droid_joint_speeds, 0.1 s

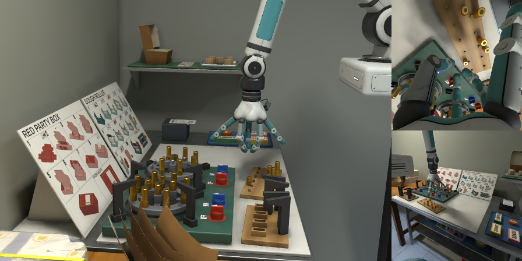R joints -7 39 126 0 15 -85, 454 46 134, 1 0 -100, -3 100 0, 24, tips 0 -20 146, 110 -36 131, 12 16 147, -12 16 146, -113 -37 129. Torso joints 828. Base. Camera 497 1464 525, 9 -97 -24, -100 -9 2

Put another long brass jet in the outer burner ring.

[-0.12, -0.03, 0.53, -0.03, -0.50, 0.15, 0.85, 0.000, 0.000, 0.000, 0.000, 0.000, 0.000, 0.000, 0.000, 0.000, 0.000, 0.000, 0.000, 0.000, 0.000, 0.000, 0.000, 0.000, 0.000, 0.00]
